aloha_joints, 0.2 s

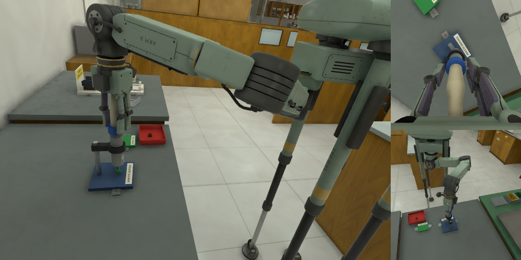R joints -62 108 82 86 72 98 85, 749 150 186, 0 0 -100, -92 39 0, 44. Torso joints 573. Base. Camera 556 690 467, -4 -89 -46, -99 -1 11
[-1.075, 1.887, 1.434, 1.508, 1.262, 1.718, 1.488, 0.37, 0.573, 0.000, 0.000, 0.000]

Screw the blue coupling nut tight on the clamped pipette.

[-1.078, 1.920, 1.469, 1.506, 1.224, 1.687, 1.049, 0.37, 0.573, 0.000, 0.000, 0.000]
